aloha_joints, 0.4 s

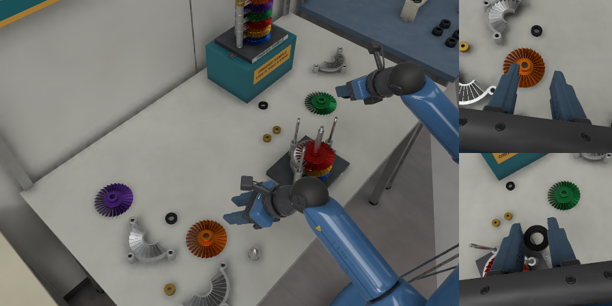R joints -10 -7 130 -21 -83 -154, 503 -224 257, 66 -25 -71, -36 -93 0, 32. L joints -10 -11 119 -23 -68 -149, 502 226 176, 66 25 -71, 35 -94 0, 41. Torso joints 775. Base. Camera 177 583 1004, 43 -45 -78, -73 -68 -1
[-0.168, -0.200, 2.071, -0.394, -1.188, -2.599, 0.44, -0.168, -0.124, 2.267, -0.369, -1.442, -2.696, 0.34, 0.775, 0.000, 0.000, 0.000]

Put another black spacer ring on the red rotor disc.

[-0.106, -0.199, 2.079, -0.319, -1.238, -2.406, 0.37, -0.244, -0.142, 2.272, -0.344, -1.419, -2.723, 0.00, 0.775, 0.000, 0.000, 0.000]
